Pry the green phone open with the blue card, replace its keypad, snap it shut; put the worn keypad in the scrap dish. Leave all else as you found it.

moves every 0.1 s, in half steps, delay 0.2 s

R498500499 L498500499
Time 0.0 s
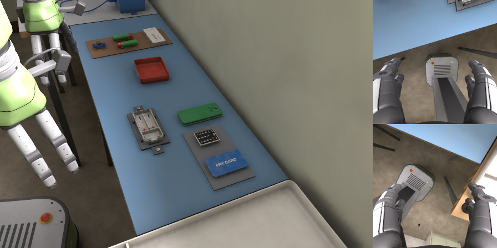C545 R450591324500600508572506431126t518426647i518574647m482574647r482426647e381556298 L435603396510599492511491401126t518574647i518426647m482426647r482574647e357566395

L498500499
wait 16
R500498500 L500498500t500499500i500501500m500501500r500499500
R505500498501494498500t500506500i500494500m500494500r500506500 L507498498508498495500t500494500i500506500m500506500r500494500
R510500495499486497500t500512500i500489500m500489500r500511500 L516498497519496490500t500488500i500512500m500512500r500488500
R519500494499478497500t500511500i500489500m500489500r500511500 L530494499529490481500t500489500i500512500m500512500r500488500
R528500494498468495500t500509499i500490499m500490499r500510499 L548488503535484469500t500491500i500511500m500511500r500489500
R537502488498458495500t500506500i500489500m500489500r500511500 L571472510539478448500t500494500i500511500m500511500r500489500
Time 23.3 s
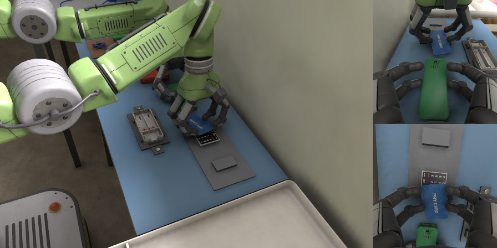C545 R519626370509598480414497448039t518470631i518525631m482527631r482473631e450581340 L509625398534553423409500459039t518528631i518473631m482471631r482529630e415587419

hold
R489498507500502500500 Lr500483494e504510501
R484498515500504500500 Lm500517494
R485500516 Lr500483493
R492498510
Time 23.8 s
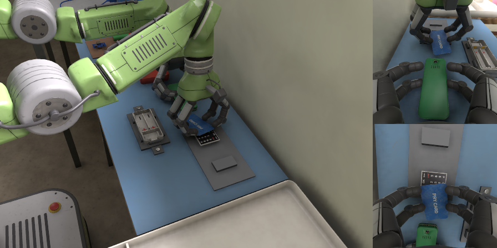C545 R517626371509598480414497449039t518470631i518525631m482527631r482473631e450581341 L509625397534553423409500459039t518528631i518473631m482471631r482529630e415588419

R496500505
R497500503 Lr500482493
R497500503 Lm500518493
R497502503
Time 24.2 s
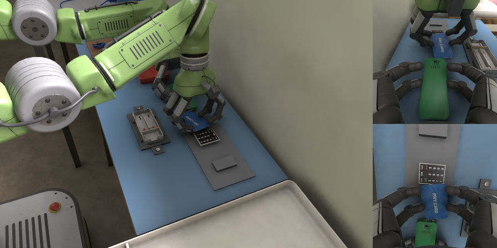C545 R516626373509598480413497450039t518470631i518525631m482528631r482473631e449581341 L509625398534553423409500459039t518528631i518473631m482471631r482529630e415588419

hold
R497502503 L499500497
hold
Lm500519493r500481493
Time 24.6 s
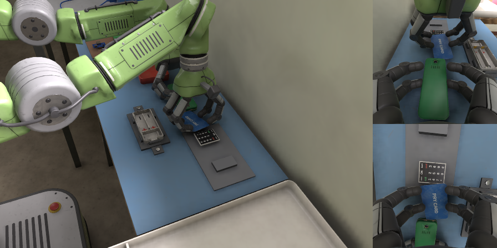C545 R516627373509598480413497450039t518470631i518525631m482528631r482473631e449581341 L509625398534553423409500459039t518528631i518473631m482471630r482529630e415588419

hold
R498498499
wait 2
R497492503487500495500
R495488509476500491500 Lm500520493r500480493
R495488509478500490500
R495492507488500493500
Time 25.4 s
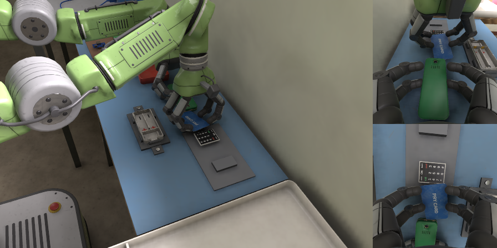C545 R516626373511596474413496450039t518470631i518525631m482528631r482473631e449580344 L509625398534553423409500459039t518528631i518473631m482471630r482529630e415588419

R497496503493500497500
R497498501496500499500
R497498501498500499500
R497500501500500500500
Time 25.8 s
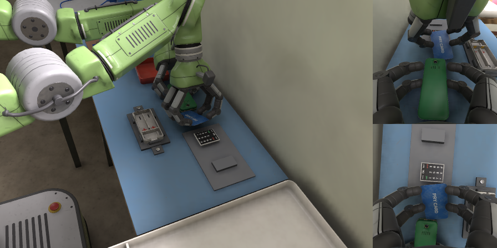C545 R515624374514592465413495451039t518470631i518525631m482528631r482474631e449579347 L509625398534553423409500459039t518528631i518473631m482471630r482529630e415588419

R499504497509500504500 Lm500521492
R500508494517500506500 Lr500480493
R500510494521500508500
R500510494520500510500 Lr500479493
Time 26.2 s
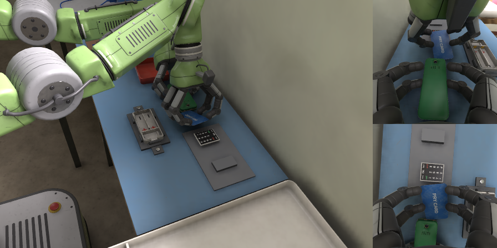C545 R516625374513594468413496451039t518470631i518525631m482528631r482474631e449580345 L509625398534553423409500459039t518528631i518473631m482471630r482529630e415588419

R500506496512500507500 Lm500522492
hold
Lr500479492
hold
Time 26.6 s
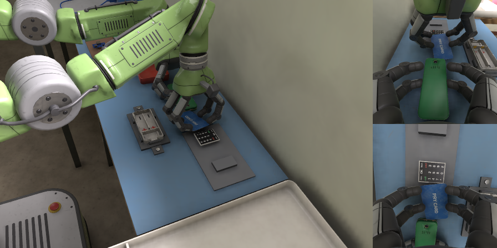C545 R516626373508597479413497451039t518470631i518525631m482528631r482473631e449580342 L509625398534553423409500459039t518528631i518473631m482471630r482529631e415588419

hold
R497496503493498495500
R495492507486498492500 Lr500478492
R495490507481500493500
R495490507481500493500 Lr500478491
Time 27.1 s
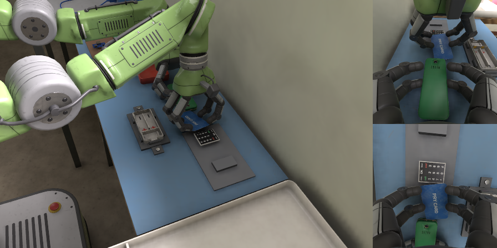C545 R516626374511596474413496450039t518470631i518525631m482528631r482473631e449580343 L509625398534553423409500459039t518527631i518473631m482471630r482529631e415588419

R495492507486500492500 Lm500522491
R496494505489500494500
R497496503493500497500 Lm500523491
R497496503494500498500
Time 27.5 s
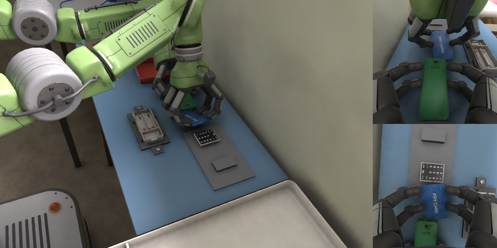C545 R515624374515592464413495451039t518470631i518525631m482528631r482474631e448579347 L509625398534553423409500459039t518527631i518473631m482471630r482529631e415588419

hold
R497500501502500501500
R499504497511500504500
R500510494521500508500 Lr500477491
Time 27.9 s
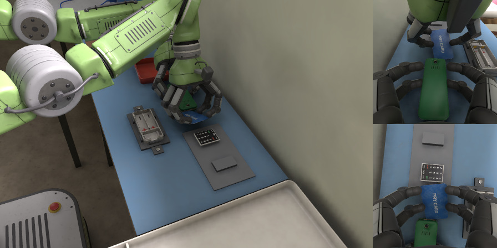C545 R515623374516591462413495451039t518470631i518525631m482528631r482474631e448579348 L509625398534553423409500459039t518527631i518473631m482471630r482529631e415588419

R501512492525500512500
R500512494525500512500
R501508496515500506500
Lr500477490
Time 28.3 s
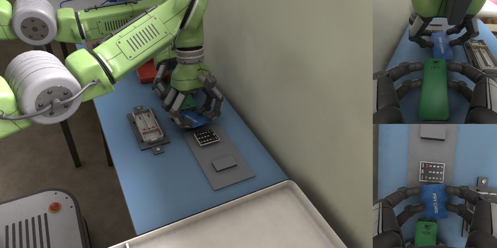C545 R516626374510596475413496451039t518470631i518525631m482528631r482474631e449580342 L509625398534553423409500459039t518527631i518473631m482471630r482529631e415588419

Lm500524491
R497498501500500500500
R498498499 Lt500503500i500497500m500521492r500480491
R499498497 Lt500507504i500491506m500517500r500484499
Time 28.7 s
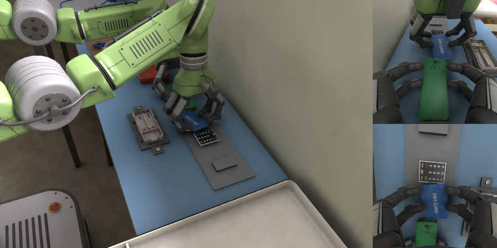C545 R516626373509597479413497450039t518470631i518525631m482528631r482474631e449580342 L509625398534553423409500459039t518528631i518473631m482471630r482529631e415588419

R500498496500498500500 L499498497t500510509i500486513m500512511r500488510
R503496493 L499498497t500515514i500483514m500506516r500494516
R505494491 Lt500516511i500483510m500496516r500504517
R515482489 L499506491t500516506i500484504m500483512r500515512
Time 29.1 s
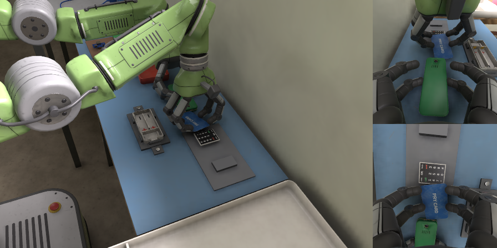C545 R516626372509597479414497450039t518470631i518525631m482528631r482474631e449580341 L509624399535553423409500459065t518539641i518458643m482471642r482530641e415588419

R529472479502500501500 Lt500519501i500483501m500473505r500527506
R544472469 L499512491t500520499i500483500m500466499r500536500
R548478465 L497512492t500514499m500469495r500537496
R542482467 L494506493m500483495r500535492
